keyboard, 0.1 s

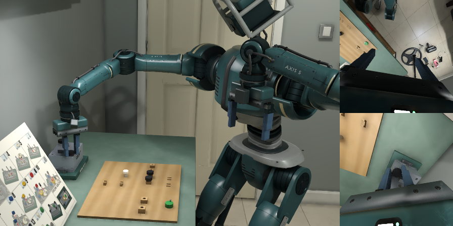R -333 573 1342, -1 100 0, -81 0 -58, 27. L 219 357 1026, 0 100 0, 60 0 -80, 110. Base. Camera 671, 1 30 95, 100 -3 0

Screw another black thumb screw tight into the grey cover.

R> d1 w1 q13
